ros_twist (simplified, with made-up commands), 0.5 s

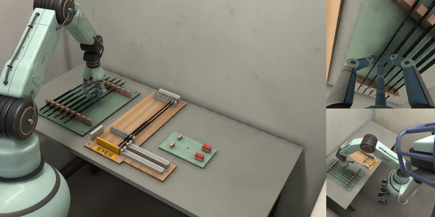R 546 17 59, 0 -1 -100, 29 96 -1, 19, tips 0 -18 147, 15 9 146, -15 9 147. Base. Camera -728 -626 989, 79 20 -58, 28 -96 5

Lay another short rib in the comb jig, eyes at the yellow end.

twist: {linear: {x: 0.002, y: 0.006, z: -0.054}, angular: {x: 0.00, y: 0.00, z: 0.00}}
gripper: {position: 0.020}
thumb: {thumb_x: 0.000, thumb_y: 0.000, thumb_z: 0.000}
index: {index_x: 0.000, index_y: 0.000, index_z: 0.000}
middle: {middle_x: 0.000, middle_y: 0.000, middle_z: 0.000}
cmd_vel: {linear: {x: 0.000, y: 0.000}, angular: {z: 0.000}}
